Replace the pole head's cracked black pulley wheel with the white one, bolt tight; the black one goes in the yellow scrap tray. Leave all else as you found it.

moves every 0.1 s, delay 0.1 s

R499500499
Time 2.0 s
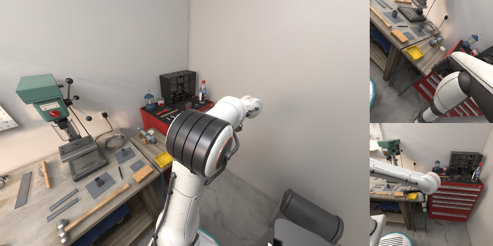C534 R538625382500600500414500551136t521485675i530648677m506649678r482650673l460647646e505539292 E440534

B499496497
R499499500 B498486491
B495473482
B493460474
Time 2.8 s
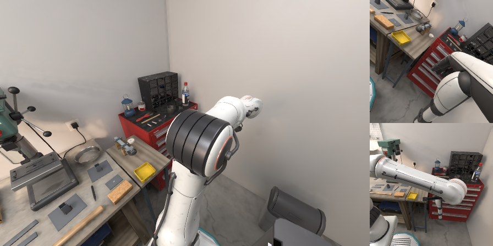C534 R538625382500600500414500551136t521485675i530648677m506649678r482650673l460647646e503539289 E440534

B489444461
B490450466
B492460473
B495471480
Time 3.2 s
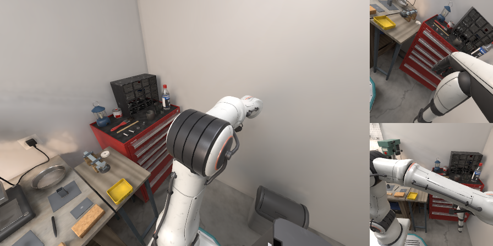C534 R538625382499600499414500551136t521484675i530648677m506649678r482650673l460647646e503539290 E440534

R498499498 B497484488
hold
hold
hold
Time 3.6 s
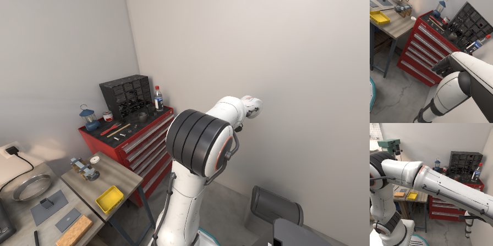C534 R538625382499600500414500551136t521484675i530648677m506649678r482650673l460647646e505539292 E440534

hold
hold
hold
hold
E507502
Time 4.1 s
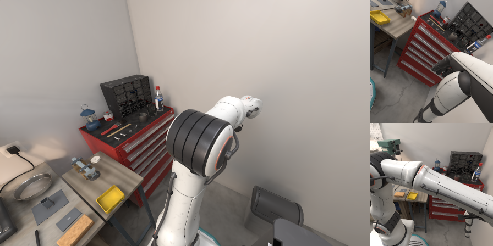C534 R538625382500600500414500551136t521484675i530648677m506649678r482650673l460647646e505539292 E440534

E528508
E560517
E592526
E614532
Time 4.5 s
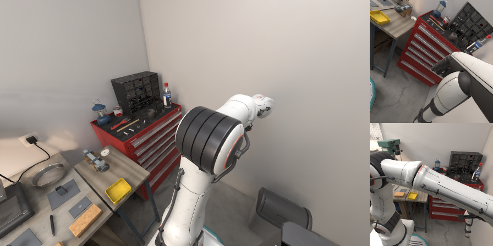C535 R554625378500600500419500559136t521484675i530648677m506649678r482650673l460647646e512538291 E446535

E619533
E606529
E577521
hold
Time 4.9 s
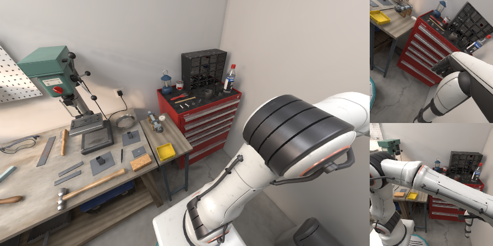C543 R618621335500600500457500590136t521484675i530648677m506649678r482650673l460647646e540535278 E474543

hold
hold
hold
hold
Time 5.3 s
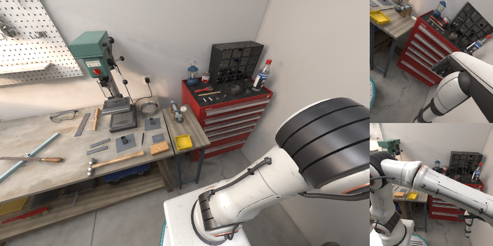C545 R633621316500600500471500596136t521484675i530648677m506649678r482650673l460647646e547534272 E482545

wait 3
Ri501500500r500491501l500499501
Ri502500500m502500500r500454496l502475509
Ri503500500m503500500r502415462l507431500
Rr503427433l510414462
Rr502465433l506445435
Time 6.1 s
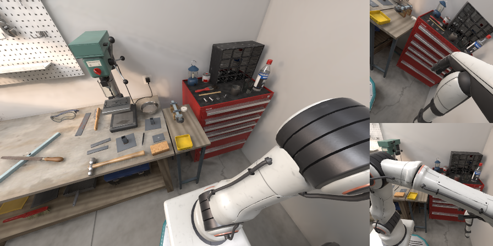C545 R633621316500600500471500596136t521485675i532648677m508649678r483593663l463611655e548534272 E482545

Rr501493468l502484446
Rr501499493l501500479
Rr501500497l501500497
R490500506500497500500t500505501i501492501m500495500r500501494l501500496
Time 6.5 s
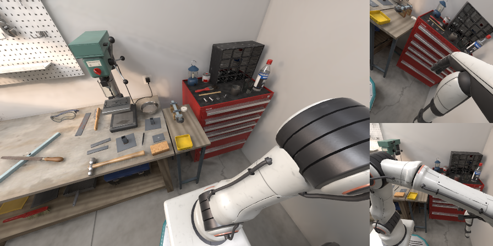C545 R633621316500600500471500596136t521484675i533648677m509649678r485556600l470555589e547534272 E482545

R472501517500492500500t500510501i501487501m500489500
R458502526500487500500t500512501i500487500m500488500
R454502529500486500500t500513500i500489500m500488500l500500499
R454503529500486500500t500512500i500488500m500488500
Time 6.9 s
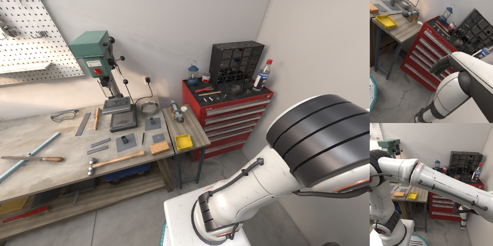C545 R623621323500600500460500592121t522494677i534635678m508639678r486557594l470555585e542533273 E482545

R454503528500486500500t500512500i500488500m500488500
R454502528501485501500t500513500i500488500m501488500
R454502528501485501500t500512500i500488500m501488500
R454503529501486501500t500511500i500488500m500488500
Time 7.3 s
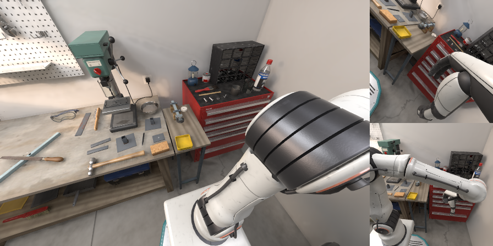C545 R603623335501600499441501581089t522511677i534619678m509623678r486557594l470555585e534532272 E482545

R455503529501486501500t500510500i500488500m500488500
R454502528501486502500t500510500i500488500m500488500
R454502528501486502500t500509500i500488500m500488500
R454503528501486501500t500509500i500495500m500488500
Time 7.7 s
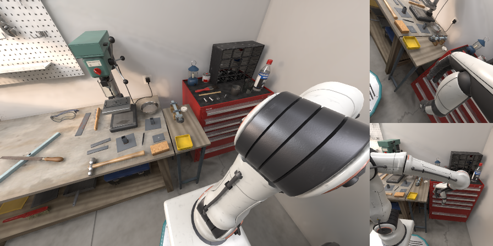C545 R583624348501600499425501566059t522524677i534603678m509607678r486557594l470555585e530532272 E482545

R454503529501486501500t500510500i500496500m500495500
R455502529501486501500t500501500
R455502529501486501500t501511498i499492499m500494498r500500497l501500498
R455502528501486502500t500503500i500499500m500498500r501500500l501500500
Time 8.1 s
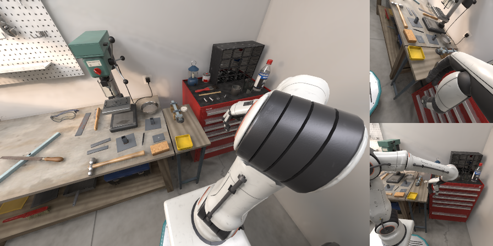C545 R563625361501600499412502548041t522535677i534596678m509597678r486557594l470555585e530532274 E482545

R455502528501486502500t500507499i500497499m500497499r500500499l500500499
R454503529501486501500t499498501i501503500m500502501r500500501l500500501
R455502529501486501500
R455502529501486501500r500500501
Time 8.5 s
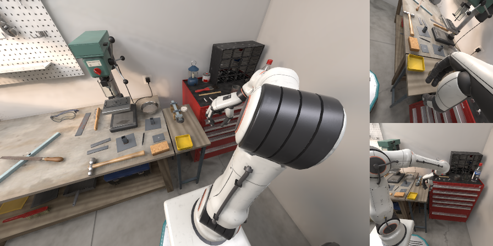C545 R543627373501600499404501528031t522540676i534592677m509594677r486557593l470555584e532533281 E482545

R455502529502486501500
R455503529502486502500
R455503528501486502500
R455503528501486501500
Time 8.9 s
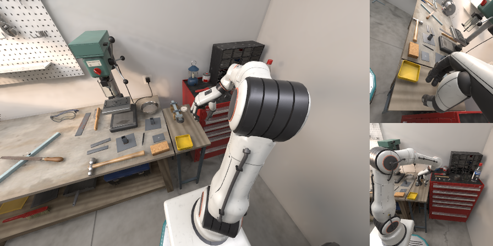C545 R524628386501600499400501506036t521538677i534595678m509595678r486557594l470555585e532535293 E482545

R455504529501486501500
R456507528501487501500
R456509528501487501500
R461508524501488501500
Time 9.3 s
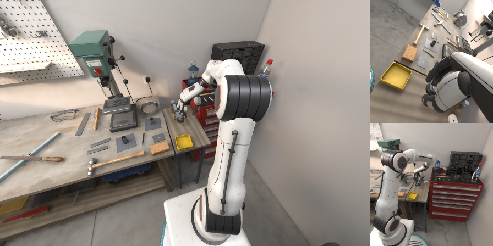C546 R504631399501600499401501485036t521538677i534595678m509595678r486557594l470555585e529541309 E482545

R472507518501491501500
R482504511501494502500
R491502506
R496500503501499501500
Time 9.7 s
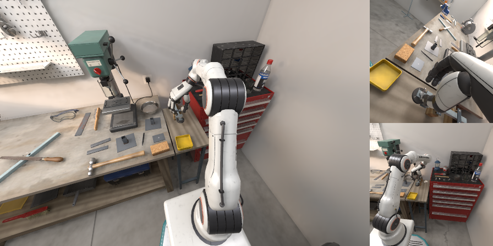C546 R491634407501600499405500470036t521538677i534595678m509595678r486557594l470555585e524549321 E482545

hold
hold
hold
hold
hold
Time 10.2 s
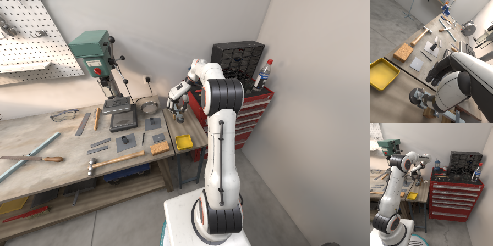C546 R489634408500600500405500469036t521538677i534595678m509595678r486557594l470555585e524549322 E482545

R501499498
hold
hold
hold
R501508490
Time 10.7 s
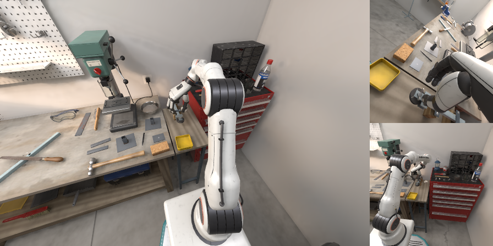C546 R490634408500600500405500470036t521538677i534595678m509595678r486557594l470555585e524549321 E482545

R502516482
R501518484
R501516492
R500514499
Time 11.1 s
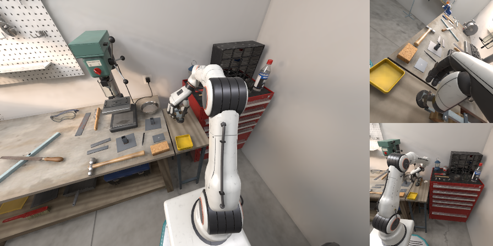C546 R490641402500600500405500470036t521538677i534595678m509595678r486557594l470555585e524547318 E482545

R500511502
R499505504
R498501505
R498499506
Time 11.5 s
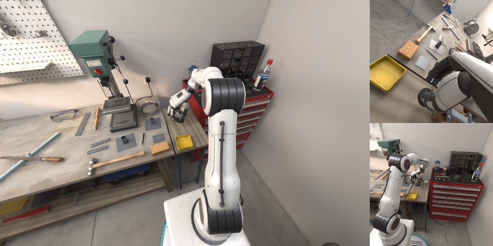C546 R489645404500600500405500470036t522538677i534595678m509595678r486557594l470555585e524548320 E482545

R498499507
R498499508
R497499508501499500500t493500500
R497500509t489500499
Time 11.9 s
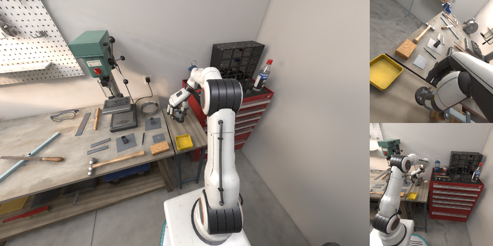C545 R489645406500600499405500470035t530538677i534595678m509595678r486557594l470555585e524550323 E482545

R497500510t485500499
R497499510t483499499
R497499511t481499500
Rt481500499
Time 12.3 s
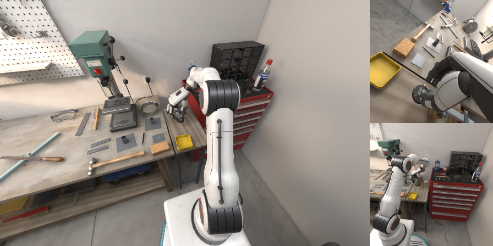C545 R488645410500600500405500470037t523537676i534595678m509595678r486557594l470555585e523552325 E482545

R499500501t492502499
Rt502501500
Rt509501501
Rt509500501
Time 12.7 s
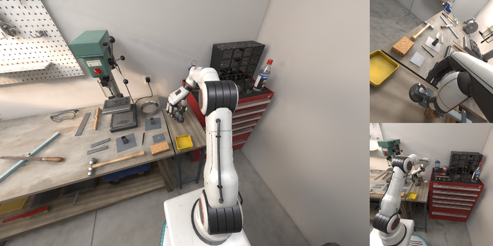C546 R487645411500600500405500469036t514537676i534595678m509595678r486557594l470555585e523553326 E482545

Rt507501500
R497499498t505502500
R490499498
R484499497t503504500
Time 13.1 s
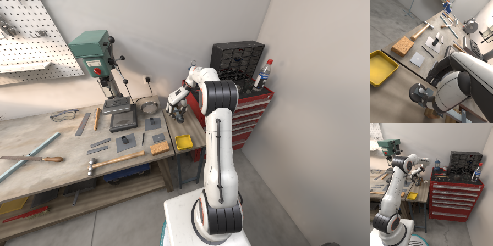C546 R486645411500600500405500469039t521535677i534595678m509595678r486557594l470555585e523553326 E482545

R483499494t502505499
R486499489t501505499
R490499485t500506499
R495499483
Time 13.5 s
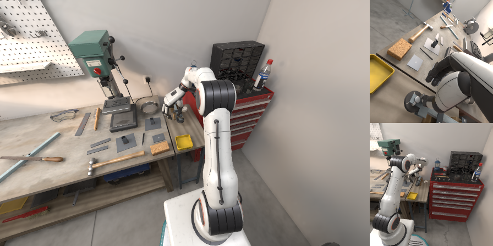C546 R480645408500600500405500469037t521536677i534595678m509595678r486557594l470555585e520552324 E482545

R501499483
R507499484
R512499487
R515499492t502499500
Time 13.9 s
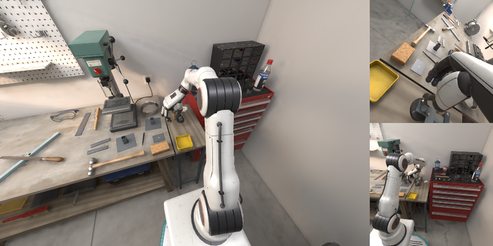C546 R481645401500600501405500469031t521542676i534595678m509595678r486557594l470555585e521548319 E482545

R517499497t502497500
R517500502t502495501
R515500508t501494501
R512500512t500493501
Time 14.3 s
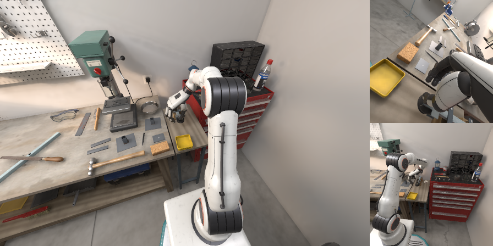C546 R487644401500600500405500469031t524543676i534595678m509595678r486557594l470555585e523546318 E482545

R507499515t498493501
R501499515t497494501
R495499514
R490499512t496497501
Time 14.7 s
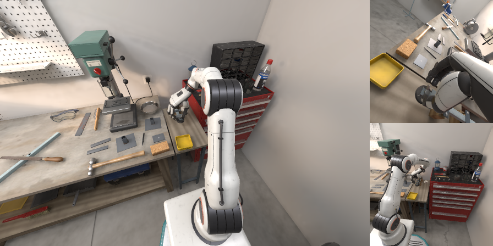C546 R489645407500600500405500469038t524536677i534595678m509595678r486557594l470555585e524550323 E482545

R486499508t496499500
R484499502t496502500
R484498497
R486498492t498505499
